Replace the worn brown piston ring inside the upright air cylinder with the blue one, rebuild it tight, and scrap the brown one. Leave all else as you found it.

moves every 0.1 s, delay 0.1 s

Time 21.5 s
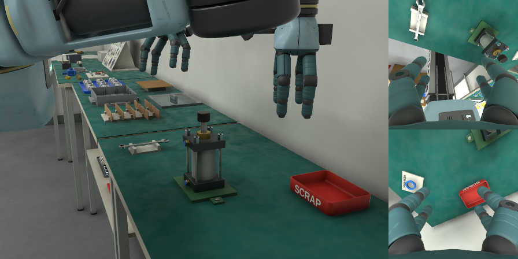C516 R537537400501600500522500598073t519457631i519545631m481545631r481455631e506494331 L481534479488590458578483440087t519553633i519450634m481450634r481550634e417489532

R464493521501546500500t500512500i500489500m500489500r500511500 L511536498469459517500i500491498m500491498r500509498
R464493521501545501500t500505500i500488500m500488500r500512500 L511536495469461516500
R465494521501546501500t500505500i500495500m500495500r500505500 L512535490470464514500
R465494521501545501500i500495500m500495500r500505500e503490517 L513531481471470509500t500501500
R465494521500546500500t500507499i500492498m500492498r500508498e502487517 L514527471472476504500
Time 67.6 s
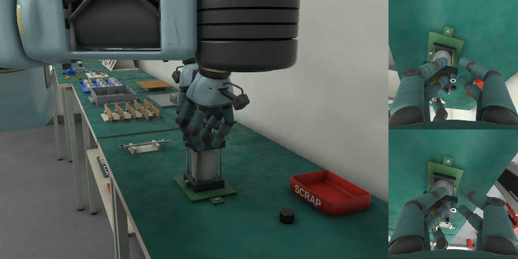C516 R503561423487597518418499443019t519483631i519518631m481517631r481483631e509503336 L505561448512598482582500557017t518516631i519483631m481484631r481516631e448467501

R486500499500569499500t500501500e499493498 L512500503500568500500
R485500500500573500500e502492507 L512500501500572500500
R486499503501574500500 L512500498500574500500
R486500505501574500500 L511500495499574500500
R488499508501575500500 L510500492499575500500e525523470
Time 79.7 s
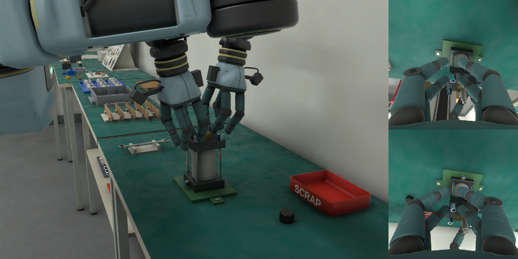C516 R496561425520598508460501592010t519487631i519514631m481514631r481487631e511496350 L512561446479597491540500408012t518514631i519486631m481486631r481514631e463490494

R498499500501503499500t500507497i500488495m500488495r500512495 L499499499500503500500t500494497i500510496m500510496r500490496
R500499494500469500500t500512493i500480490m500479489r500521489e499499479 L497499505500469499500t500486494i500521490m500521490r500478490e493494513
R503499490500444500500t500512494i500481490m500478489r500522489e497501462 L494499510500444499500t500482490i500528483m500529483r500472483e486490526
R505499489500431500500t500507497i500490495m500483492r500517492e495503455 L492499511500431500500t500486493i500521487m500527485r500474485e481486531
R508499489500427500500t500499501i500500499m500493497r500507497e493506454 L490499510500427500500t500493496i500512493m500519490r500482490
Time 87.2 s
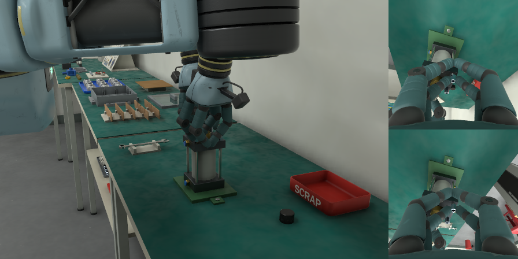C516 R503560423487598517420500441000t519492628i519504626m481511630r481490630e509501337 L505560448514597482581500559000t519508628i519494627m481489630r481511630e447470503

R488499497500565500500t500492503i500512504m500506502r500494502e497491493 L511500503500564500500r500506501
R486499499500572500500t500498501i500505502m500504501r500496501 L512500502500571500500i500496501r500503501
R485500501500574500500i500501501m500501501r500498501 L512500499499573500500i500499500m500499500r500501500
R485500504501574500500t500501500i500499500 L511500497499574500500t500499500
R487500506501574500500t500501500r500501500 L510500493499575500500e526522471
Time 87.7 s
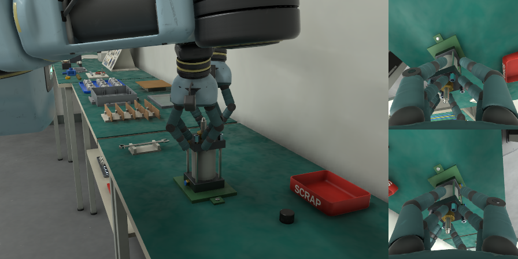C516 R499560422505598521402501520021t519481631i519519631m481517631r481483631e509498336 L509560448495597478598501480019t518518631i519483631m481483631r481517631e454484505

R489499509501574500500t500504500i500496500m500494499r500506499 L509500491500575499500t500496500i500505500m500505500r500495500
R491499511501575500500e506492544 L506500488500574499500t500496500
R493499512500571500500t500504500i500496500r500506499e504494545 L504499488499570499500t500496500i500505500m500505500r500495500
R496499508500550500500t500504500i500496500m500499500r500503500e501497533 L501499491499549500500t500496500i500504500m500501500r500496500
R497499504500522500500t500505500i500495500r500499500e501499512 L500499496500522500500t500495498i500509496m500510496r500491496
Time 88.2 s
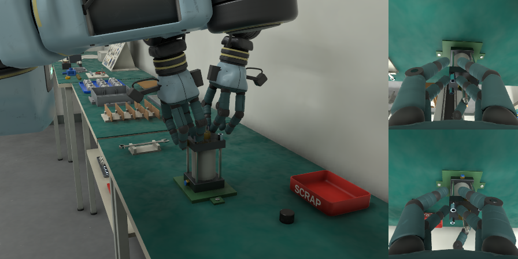C516 R496560426521598506470500595014t519485631i519515631m481513631r481487631e511495352 L512560445478597494530501405010t518513631i519487631m481487631r481513631e463491493

R500500497501485500500t500502499i500495498m500495498r500505498e499500490 L498500503500485500500t500489494i500519490m500521489r500480489
R502500491501455500500t500508496i500487494m500484493r500516493 L496499508500455499500t500485492i500524486m500527485r500474485
R504499489500436500500t500513493i500479488m500476487r500525487 L494499511500436499500t500490494i500517490m500525486r500477487
R506499489500428500500i500481489m500475486r500524486 L491499511500428500500t500497498i500507496m500516492r500485492
R508499491500426500500t500507496i500488493m500479489r500520489 L489499509500426501500t500503501i500497501m500506497r500495498e477483531
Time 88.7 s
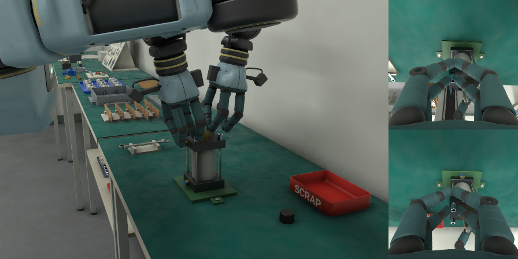C516 R496560425519598510453500588000t519493628i519505627m481511631r481490630e511495348 L512560446480597489548500412000t518507628i519496627m481489630r481510630e462490496

R510499493501425499500t500500499i500498499m500488495r500511495 L487499507500425501500t500506502i500493502m500503499r500498499e475477526
R512499495501425499500t500494502i500507502m500497499r500503499 L486498504500425500500r500498499e475472520
R512499498501425499500t500494502r500503499 L485499502500425500500t500499499i500501499m500510496r500492496e477469512
R513499501500426499500i500506502 L485499498499426500500t500487494i500518490m500524487r500478488e480465501
R511499503500429500500t500507497i500491496m500483492r500516492 L487499496499430501500t500478488i500530480m500536476r500466477e485463490
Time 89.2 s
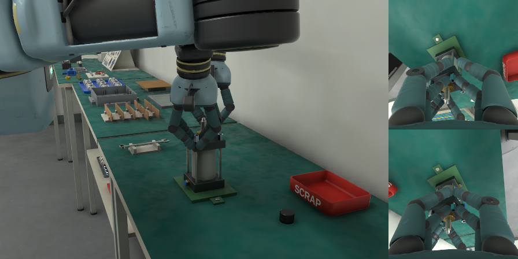C516 R500560422500598522400500501003t519489629i519508628m481511631r481489631e508499335 L508560449500598478600499500005t518512629i519491629m481488631r481511630e452480506

R508499503501450500500t500518491i500476486m500470482r500530482 L491499496499450501500t500481489i500527480m500537474r500465475
Rt500520489i500471481m500466477r500534477 Lt500485491i500522484m500533477r500468478
Rt500510494i500484489m500474484r500526484 Lt500491495i500514491m500525485r500476486
R499499499500503499500t500498501i500501500m500491496r500508496 L500499500500503500500t500503501i500497500m500508496r500492496
R495499497500525499500t500489503i500514504m500505500r500495500 L503499502500525500500t500511504i500485505m500495501r500505501
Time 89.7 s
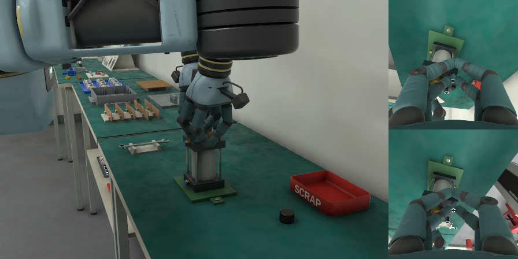C516 R503560423486597518420499440000t519493627i519503626m481510630r481490630e509501337 L505560448513597482580500560000t519507627i519497626m481490630r481510630e448470503

R491499496500548499500t500489504i500515505m500506501r500493501e496492491 L507499503500548500500t500512504i500484505m500494501r500507501
R487499497500564500500i500512504m500506501r500493501 L511499503500565500500t500508503m500494501r500507501
R486499498500571500500t500497501r500496501 L512500502500571500500i500494502
R485499501500573500500i500502501m500501500r500499500 L512500499499574500500i500499500m500499500r500501500
R486500504500574500500i500500501 L511500496499574500500t500499500e526526479
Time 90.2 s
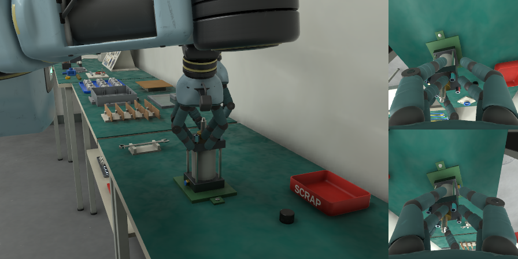C516 R500560422500598522400500499019t519482631i519517631m481516631r481483631e508498335 L508560448500598478600501501021t518519631i519482631m481483631r481517631e452481506

R487500507501575500500t500501500i500499500 L510500494499574500500i500501500r500499500e526520471
R489500509501575500500t500504500i500495500m500494500r500505500 L509500491500574499500t500495500i500503500m500505500r500496500
R491499510501575500500i500495500m500495500 L506500489500574499500t500495500i500504500r500496500
R493499511501570500500t500505500i500495500m500495500e503495545 L504499488500570499500t500495500i500504500m500505500r500496500
R495499509500550500500t500505500i500495500m500499500r500504500 L502499491500550500500t500495500i500504500m500501500r500496500
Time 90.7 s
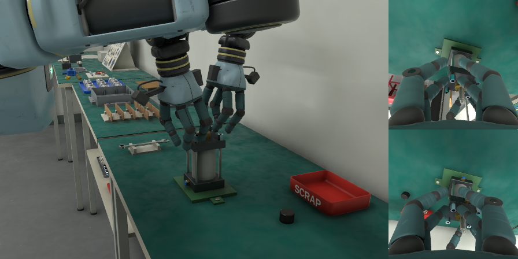C516 R496560425519598510451500587014t519485631i519515631m481513631r481486631e511495348 L512560446480597489549501413015t518515631i519484631m481486631r481514631e462490495

R497499504500522500500t500502499i500495498m500494497r500505498 L500499496500522500500i500504500
R500499497500485500500t500507496i500486493m500484492r500514493 L498499503500485500500t500497499i500503499m500505498r500497499
R502499491501455500500t500512493i500479488m500476487r500522488 L496499508500455499500t500494497i500509496m500512495r500491496
R504499489501436500500r500522488e496505457 L493499511500436499500t500500499i500502500m500503500r500498500
R506499489500428500500t500508496i500488493m500479489r500520489e494505454 L491499511500428500500t500501500r500498500e479486534
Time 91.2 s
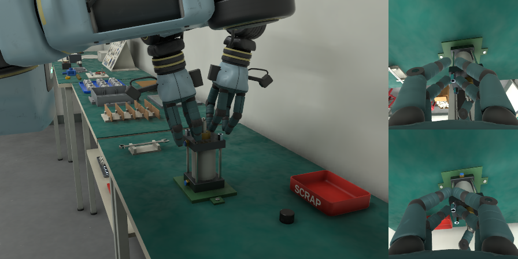C516 R496560426521598506471500596000t519492628i519504627m481510630r481490630e511495352 L513560445478597494529501404003t518509630i519490630m481489631r481511631e464491493

R509499490500426500500t500501500i500498499m500488495r500511496e493506459 L489499509499426500500t500503501e476481531
R511499493500426500500t500494502i500507502m500497499r500502499e493508466 L487499507499425500500t500501501m500503500r500497500
R512499496501426499500e494508477 L486499504499425500500m500504499
R513499498501425499500 L485499501499425501500r500496500
R513499501501425499500t500507497i500491496m500484493r500515493 L486500498499426501500m500505498r500496499
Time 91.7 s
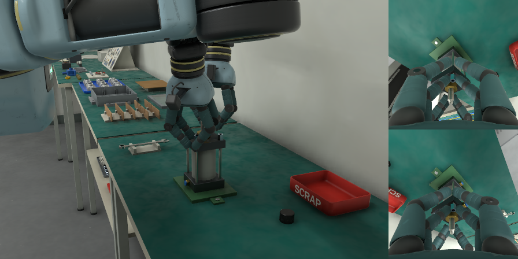C516 R499560422504598521403499522003t519488629i519508628m481511631r481488631e508497336 L509560448496597478598499478004t518510631i519490631m481488632r481512632e453483505

R512499503500429499500t500517492i500476486m500471483r500528484 L487500496499430501500
R507499503500450500500t500523487i500469478m500463473r500536475 L490500497500450501500m500506498r500496498
R503499502t500518489i500474480 Lt500506500i500494500m500500498r500502498
Rt500511493i500483488m500472482r500527483 L498499499500491501500m500498498r500503498
R499499500501499499500t500498501i500501500m500490495r500509496 L499499500500499500500i500494500m500498498r500504498
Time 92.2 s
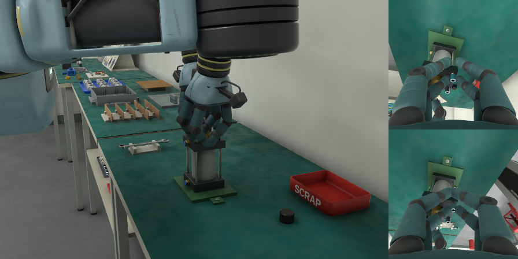C516 R503560423486598517419499442000t519493627i519503626m481510630r481490630e509501337 L505560448513597481581500559005t518511631i519489631m481488632r481512632e447471504

Rt500489504i500515505m500505501r500495501 L499499500500501500500m500498499r500503499
Rt500488504i500517505m500507501r500493501 Lt500501500m500498500r500503500
Rt500491502i500513504m500507500r500493501 Lm500498501r500502501
Rt500497500r500496500 Lr500501501
Ri500501500m500501500r500499500
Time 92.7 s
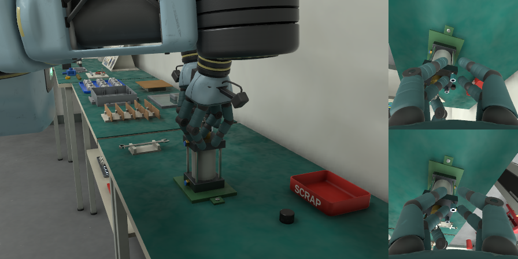C516 R503560423487597518419500441019t519482631i519517631m481515631r481484631e509501337 L505560448513597481580500559016t518516631i519484631m481485630r481516630e447471504

Rt500501500
R497500498500513500500i500499500r500501500 L501500501500513500500
R493500496500536500500t500501500e497495493 L505500502500536500500
R490500496500557500500t500501500e496490491 L509500503500557500500
R487500497500568500500 L512500503500569500500
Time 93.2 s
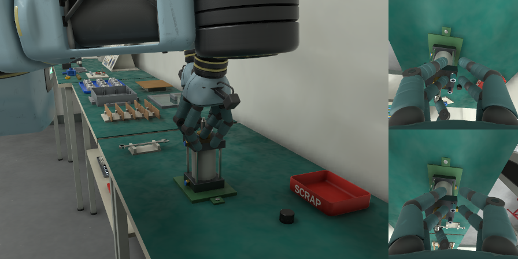C516 R502560422492598520408500460019t519482631i519517631m481517631r481484631e509500336 L506560448509597479592500540017t518516631i519484631m481484631r481516631e448474505

R486500500500572501500t500501500i500499500 L512501501500573499500
R486499502500574501500 L512500497500574499500
R486499505500575500500 L511500494499574499500e526523475
R488499508501575500500 L509499492499574500500
R490499510501575500500t500504500i500496500m500495500r500504500 L507499490499574500500t500495500i500504500m500505500r500495500
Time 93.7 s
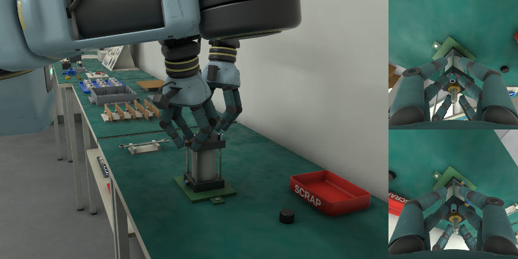C516 R497560423513598517419500559017t519483631i519516631m481517631r481484631e509496339 L511560447486597482581500441017t518516631i519484631m481484631r481516631e457487503

R492499512501574500500e504493548 L505500488500574499500
R494500510500561500500t500504500i500496500m500495500r500504500 L503500489500561499500t500495500i500504500m500505500r500495500
R496500507500537499500t500504500i500496500m500496500r500504500 L501500493500537500500i500504500m500501500r500497500
R499499500500503500500t500505498i500491497m500490496r500509497 L499499499500503500500t500496498i500506498m500508497r500493497
R501499494501469500500t500513494i500480490m500478489r500521490 L497499506500469500500t500491496i500514494m500516493r500485493
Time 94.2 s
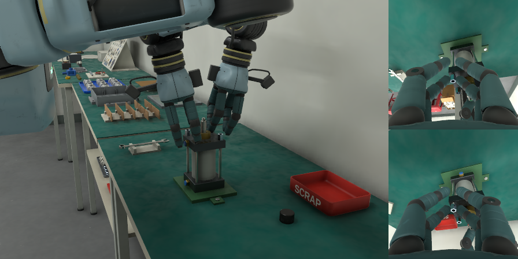C516 R495560426522598502490500599007t519489631i519511631m481512632r481488631e511494355 L513560444477597498510500401006t518511631i519488631m481487631r481512631e465492490

R503499490501444500500t500517491i500474484m500471482r500528483 L495499510500444499500t500489494i500517491m500520490r500480490e486490526
R505499488501431500500t500512494i500482489m500474485r500525486 L493499511500431499500t500492496i500513493r500482491
R507499489500427500500t500505498i500491495m500482491r500516492e493506456 L490499510500426500500t500499500i500502499m500509496r500491496
R509500491500426500500t500498501i500501500m500492497r500507497e492505464 L488499508500426500500t500504502i500496502m500502499r500498499
R511500494500426499500t500494502i500507502m500497499r500501499 L487499506499425501500i500495501m500503499
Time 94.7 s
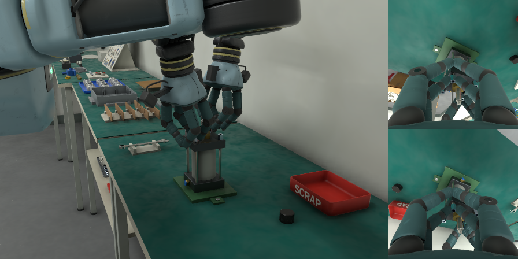C516 R497560423513598518421499561000t519493628i519504628m481511631r481490630e510496342 L511560447487598483580500439000t518507629i519494628m481489631r481511630e459488500

R513500497500425499500 L486499503499426501500
R513499500500425499500t500499500i500501500m500493497r500506497 L485499500499426501500t500497498i500505498m500510496r500491496
R513499502500425500500t500508496i500488494m500483491r500517492 L485499497500426500500t500491496i500513494m500518492r500483492
R510498503501438500500t500516491i500476486m500472483r500527484 L488498496500438500500t500488494i500518491m500522488r500479489e488465487
R506497502501461500500t500518490i500474483m500467478r500532479 L492496497500461501500t500493496i500512494m500519490r500482491e493475488
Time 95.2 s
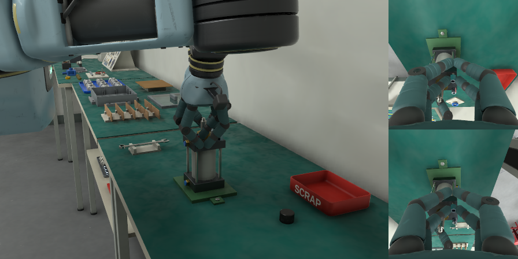C516 R502560422491598519408499460000t519492628i519505627m481510630r481490630e508499335 L506560448510597480592499540000t518506629i519494628m481489631r481510630e449477507

R502495501t500510495i500485491m500475485r500524486 L496494498499482501500t500500499i500501499m500509496r500492497
R500492500t500503499i500494497m500484492r500516493 L498492499t500505502i500494502m500502499r500498499
R498492501t500497501i500504501m500493497r500506497 L499493500
Rt500494502i500509503m500498499r500502499
Rr500502499 Lt500494497i500508496m500514494r500487494
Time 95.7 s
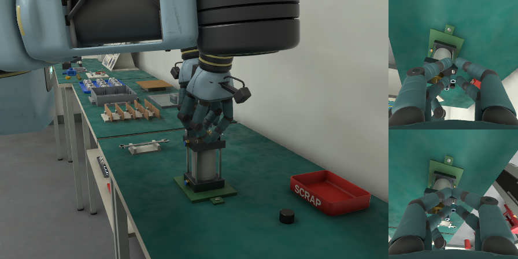C516 R503558423486598517421500439000t519491628i519505627m481511630r481489630e509500337 L505558447514597482579500561004t518510630i519490629m481488631r481512630e447470504

Rt500501500i500499500m500491497r500509497 L499499500t500486493i500520489m500524487r500476487
Rt500513494i500481490m500476487r500524488 Lt500483491i500524485m500529483r500472483
Rt500522487i500468478m500465475r500535476 Lt500489494i500517490m500525485r500475486
Rt500519488m500464473r500536474 Lt500496498i500507496m500516492r500484493
Rt500511494i500482488m500471482r500528483 Lt500503501i500497501m500506497r500494498
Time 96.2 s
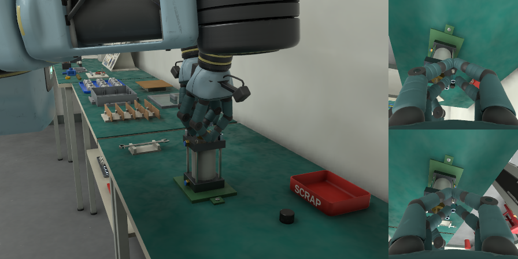C516 R503558423486598517421500439000t519493627i519503626m481510630r481490630e509500337 L505558448513597482579500561000t518506628i519495627m481490630r481510630e447470504

R498498498499505500500t500505497i500491494m500480489r500520489 L500498501500505500500t500506502i500493502m500502499r500498499
R496496497498512499500t500498501i500500499m500488495r500511495 L502496503500513500500
R494493493495526498500t500492503i500510503m500498499r500501499e498488497 L506494508501527500500t500498499i500503499m500511496r500490496
R491490488492540497500e497483498 L510492515501541499500t500487493i500518490m500524487r500476487
R492491483490552497500t500497501i500505502m500496498r500504498e496481497 L513493522502553499500t500478487i500530479m500535475r500465476
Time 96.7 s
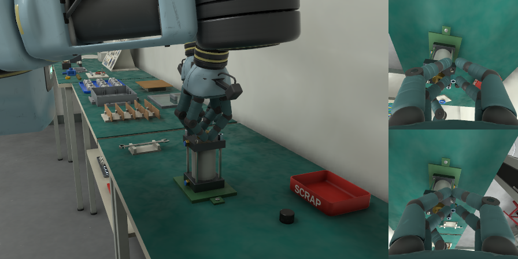C516 R502556421491598516411499454003t519488629i519508627m481511630r481488630e509498336 L506556449510598480589500545001t518509629i519492628m481489630r481511630e447472506

R495494479490559498500t500511495i500486493m500480490r500520490 L514496527504560498500t500482489i500526481m500535475
R501499477492563500500t500521489i500471482m500467479r500533479 L513499530506564497500t500489494i500517489m500527483r500473483
R505502476495565501500t500522488i500469479m500464474r500536475 L513502530507565496500t500496498i500508496m500519490r500481490
R508504476497566501500t500514493i500480487m500469480r500531480e494497485 L512504531507565495500t500502501i500499501m500510496r500490496e510514497
R509505476498566501500t500507497i500489494m500477487r500524487e494499485 L511505530508565495500t500507503i500491503m500502499r500498499
